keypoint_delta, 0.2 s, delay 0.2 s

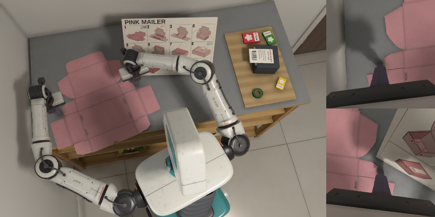R -128 1361 594, 0 100 -1, 92 0 40, 0. L -493 1360 441, 0 100 0, 92 0 39, 0. Base. Camera 1373, 0 95 32, 100 0 0

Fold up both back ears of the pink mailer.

R495501498497501497505501501 L506501502503501503495500499 B500500500
